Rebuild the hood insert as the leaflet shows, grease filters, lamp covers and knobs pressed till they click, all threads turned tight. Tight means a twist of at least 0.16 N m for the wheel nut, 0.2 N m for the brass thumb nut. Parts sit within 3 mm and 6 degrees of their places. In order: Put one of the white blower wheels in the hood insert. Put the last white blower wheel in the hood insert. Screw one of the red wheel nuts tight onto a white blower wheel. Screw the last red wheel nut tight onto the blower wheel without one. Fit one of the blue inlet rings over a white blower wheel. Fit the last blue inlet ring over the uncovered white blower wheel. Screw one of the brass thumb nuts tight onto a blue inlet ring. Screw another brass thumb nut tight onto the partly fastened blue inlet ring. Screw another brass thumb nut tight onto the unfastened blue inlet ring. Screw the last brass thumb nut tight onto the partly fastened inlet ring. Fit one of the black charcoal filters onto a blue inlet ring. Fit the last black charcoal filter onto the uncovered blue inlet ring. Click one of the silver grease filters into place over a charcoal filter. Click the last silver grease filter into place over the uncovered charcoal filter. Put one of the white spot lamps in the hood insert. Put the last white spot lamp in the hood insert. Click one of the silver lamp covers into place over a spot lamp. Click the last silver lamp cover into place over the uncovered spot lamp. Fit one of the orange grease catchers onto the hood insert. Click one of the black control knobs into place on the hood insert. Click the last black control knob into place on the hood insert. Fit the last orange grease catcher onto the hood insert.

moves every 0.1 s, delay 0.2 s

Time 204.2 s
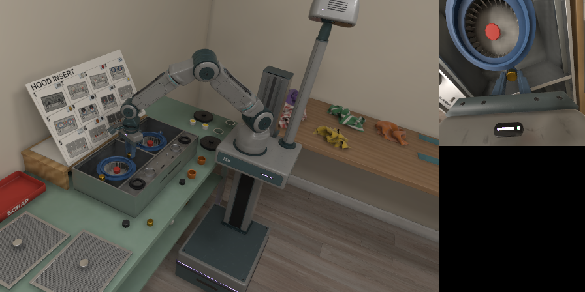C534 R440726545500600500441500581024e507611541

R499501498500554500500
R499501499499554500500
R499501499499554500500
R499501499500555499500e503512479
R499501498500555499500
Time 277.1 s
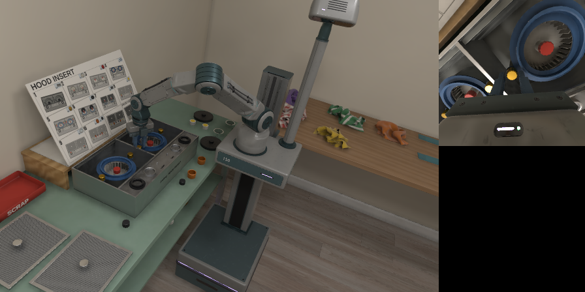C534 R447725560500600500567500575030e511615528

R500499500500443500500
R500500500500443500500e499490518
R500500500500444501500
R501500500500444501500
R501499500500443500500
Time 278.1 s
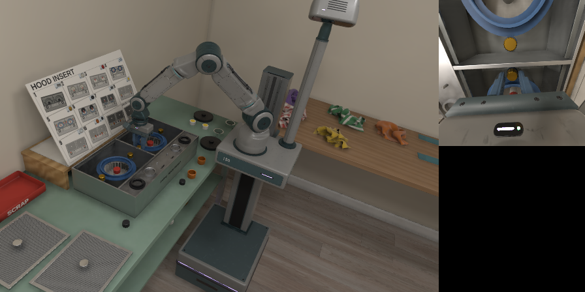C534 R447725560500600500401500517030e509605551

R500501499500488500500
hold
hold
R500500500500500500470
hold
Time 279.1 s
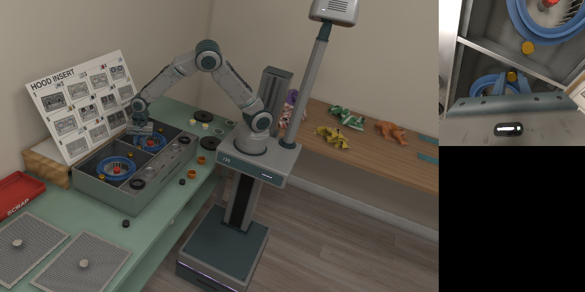C534 R447726560500600500401500488024e508605553

R501500500500554500500
R501500500500556499500
R501501500500556499500
R501501500500556499500e501510476
R501501499500556499500
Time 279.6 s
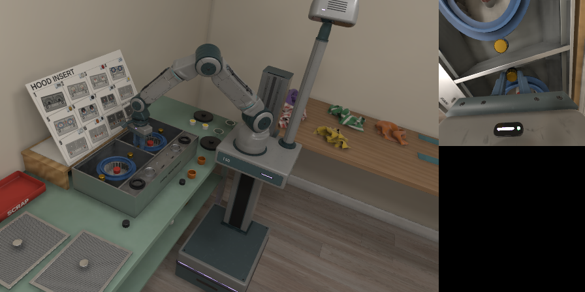C534 R446726560499600500434499575024e509607544

R501501499500556499500
R502501499499556499500
R502501499499556499500
R502501499499556499500e501514478
R502501498499556499500
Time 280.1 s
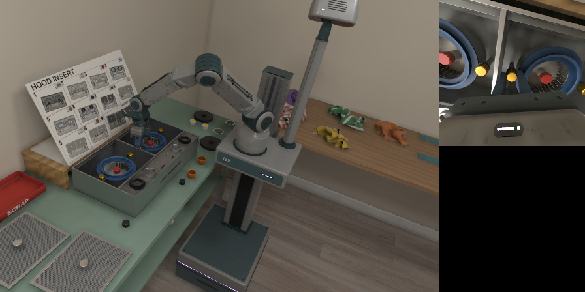C534 R446726560499600500532500595024e510613533

R501501498500556499500
R501501498500555499500
R501501498500547499500
R501501498500537499500e501512487
R501501498499529499500
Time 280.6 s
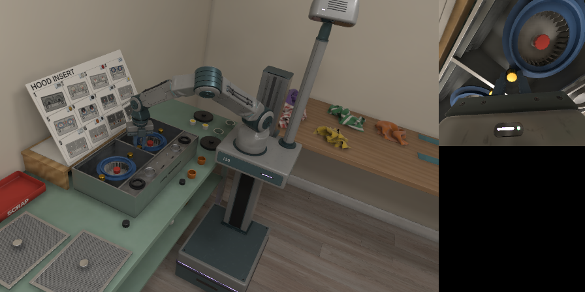C534 R446726560499600500597500525024e511620523

R501501498499523500500
R500501499500518500500
R500501499500514500500
R501501500500508500500
hold
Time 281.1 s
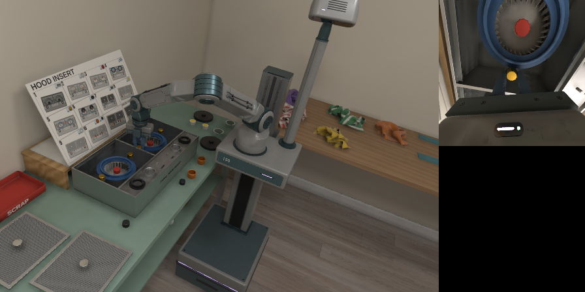C534 R446726559499600500599501484024e512623519

hold
R501501500500508499500
R501501500500515499500
R501501500500511500500
hold
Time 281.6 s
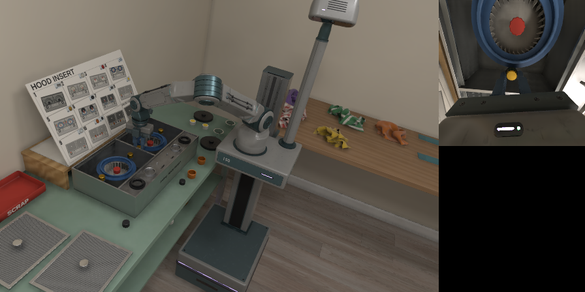C534 R446726559500600500596500472024e512624518

hold
R500500500500500500500
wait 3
R500500500500500500510
R500500500500500500507
hold
hold
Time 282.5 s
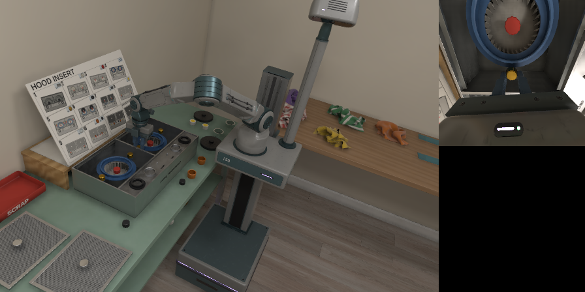C534 R446726559499600500595501469034e512624518

R501497501
R501490501500501499500
R503484504
R507482513
R514483525500498500515
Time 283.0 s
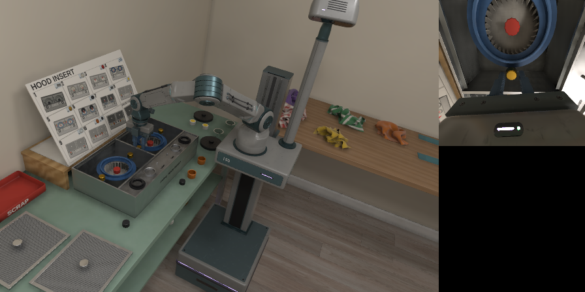C534 R446724560500600500595500468031e512623518

R521486538500496500500
R526489548500494500500e501481521
R529491553500493500500e498482525
R531493555500492500500e497482528
R532495556501491500500
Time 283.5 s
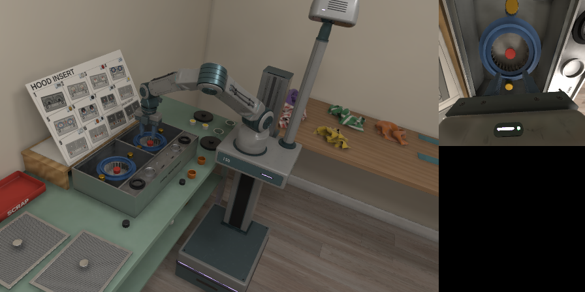C534 R457716578500600500597500475046e514612529

R532497556501491499500
R531498556500490499500
R531498556500489500500
R531499556500488500500
R532499556501488500500
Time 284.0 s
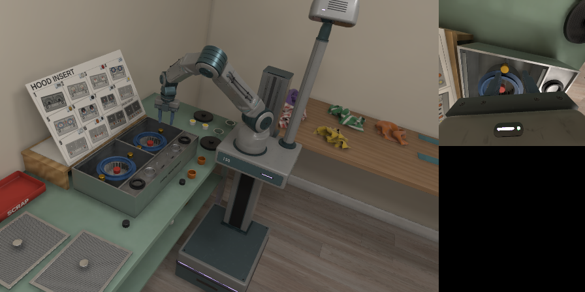C534 R474714608500600500600500492046e511604549

R531500556501488500500e495497541
R531500556501488500500e494500542
R531501556500489500500
R532502556500489500500
R532504555501489500500
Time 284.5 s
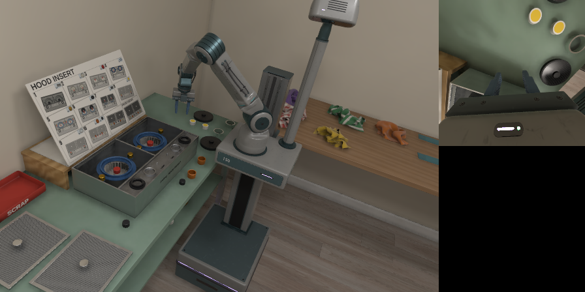C534 R491713638500600500599500515046e509602573

R531505555501489500500
R531508555500490500500
R531511555500492500500e500517549
R530515553501493500500
R527520547501494500500
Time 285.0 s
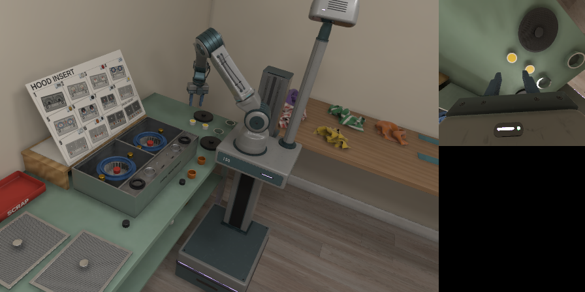C534 R506716665500600500595500532046e509605594

R521527537501495500500
R514529524500497500500
R506524511
R502517503501499500500
R500508500
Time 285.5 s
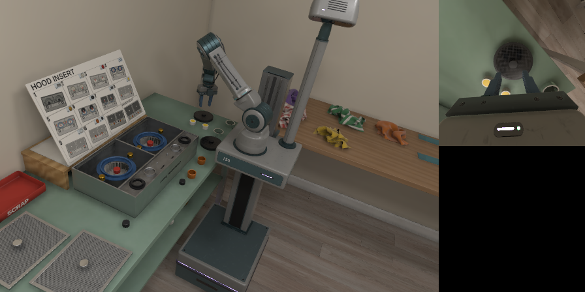C534 R519729688500600499591500542046e509618619

hold
hold
hold
R499508499
R499516499500500501500
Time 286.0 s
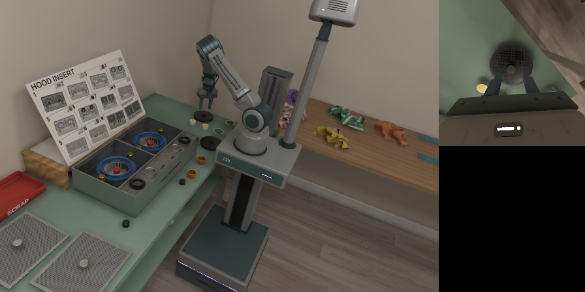C534 R519733688500600500590499543046e509619619

R499520499
R500518500
R499515500
R500511500
R500507500
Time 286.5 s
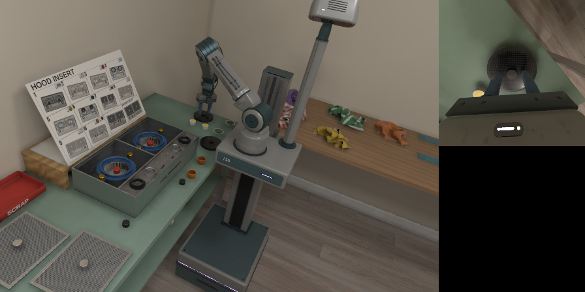C534 R519741688500600500590500543046e508623623

hold
hold
R500500499499500500460
R500500499499500500460
R500500500500500500475
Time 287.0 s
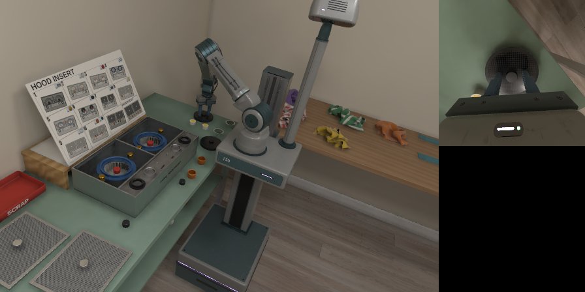C534 R519743688500600500590500543040e508624624

hold
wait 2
R500490500e498496494
R500478500
R499461498501498500500
R498448497501496500500
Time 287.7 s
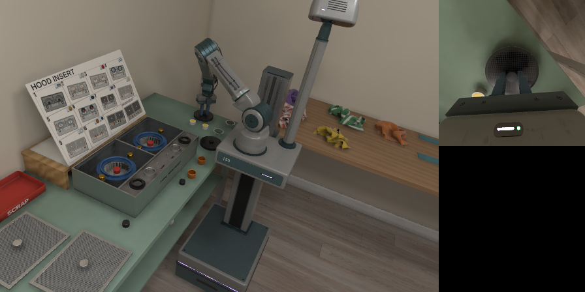C534 R519739687500600500590500543025e508622622

R495439492500493499500
R490439486499491499500
R483449477499491500500
R476463469500493500500e504478462
R471481463500494499500
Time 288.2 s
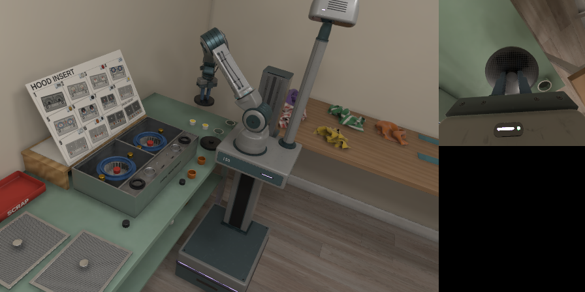C534 R515712683500600500585500552025e513608610

R470494462500495499500
R477500470500497500500
R485500480
R492500490
hold
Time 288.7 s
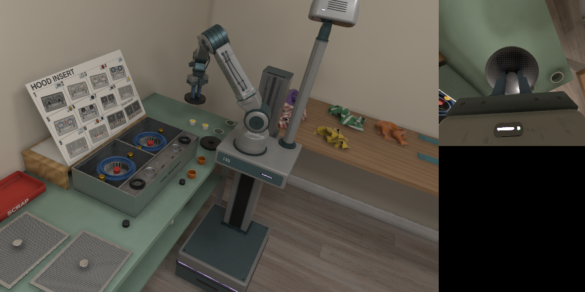C534 R502705665500600501580499560025e514600592

hold
hold
hold
B505500500
B515500501
